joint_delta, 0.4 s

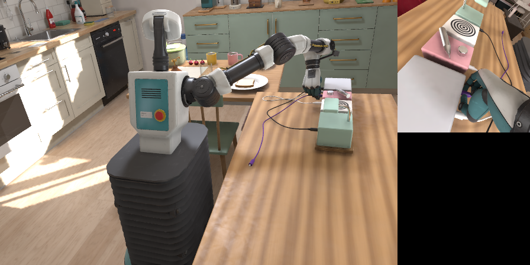R joints -28 128 51 -54 94 -15, 452 -607 827, 16 -24 -96, -97 16 -20, 0, tips 16 36 105, 19 57 107, 7 45 63, -10 43 56, -22 42 51. Torso joints 122. Base. Camera -1057 -578 1468, 82 32 -47, 31 -95 -10

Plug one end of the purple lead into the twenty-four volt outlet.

R494498489500498491500t504520487i504480486m500500501r500500500l500500500 B500500500
